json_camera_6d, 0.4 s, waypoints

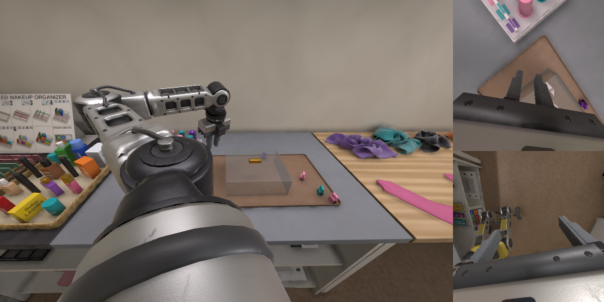R 361 276 -295, 0 81 58, 32 55 -77, 110. L -56 -26 607, -14 70 70, 76 -37 53, 23. Base. Head 71 36. Camera 1276, 0 -81 -58
{"right": {"position": [0.361, 0.276, -0.295], "rotation": [0.947, -0.188, 0.262, 0.323, 0.551, -0.770], "gripper": 0.110}, "left": {"position": [-0.056, -0.026, 0.607], "rotation": [-0.630, -0.610, 0.482, 0.764, -0.372, 0.528], "gripper": 0.023}, "base": [0.000, 0.000, 0.000], "head": [1.243, 0.621]}

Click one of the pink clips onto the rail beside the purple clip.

{"right": {"position": [0.361, 0.276, -0.295], "rotation": [0.947, -0.188, 0.262, 0.322, 0.551, -0.770], "gripper": 0.110}, "left": {"position": [0.097, -0.012, 0.589], "rotation": [-0.264, -0.663, 0.700, 0.964, -0.153, 0.218], "gripper": 0.023}, "base": [0.000, 0.000, 0.000], "head": [1.243, 0.621]}
